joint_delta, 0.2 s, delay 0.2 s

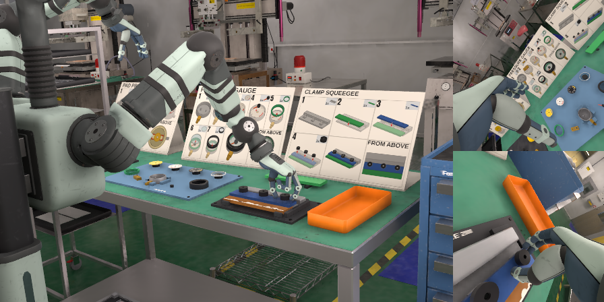R joints 136 20 14 106 58 -5 49, 484 -381 847, 0 0 -100, 25 -97 0, 35, tips 13 16 104, 20 64 105, 5 63 105, -8 34 55. L joints 170 17 56 86 74 -42 -27, 442 124 1218, 0 0 -100, -100 0 0, 81, tips 13 10 103, 18 -89 104, 3 -89 105, -11 -90 102. Torso joints 627. Base. Camera -610 -1126 1298, 74 63 -24, 64 -77 -6

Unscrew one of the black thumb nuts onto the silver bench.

R345378439170631066743499t501500500i500500500m500500500r500500500 L501500500501500500500500 B500500500
